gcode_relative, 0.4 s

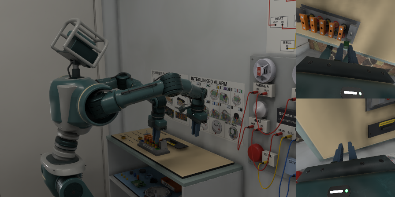R 545 -231 143, 2 16 -99, 2 99 16, 16. L 404 -78 97, -2 17 -99, 2 -99 -17, 15. Base. Camera -473 -1561 646, 48 85 -19, 87 -50 -3

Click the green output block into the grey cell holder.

T2 G91 G1 X0.5 Y-0.2 Z-4.2 A0.3 B-0.2 C-0.1 S0.0
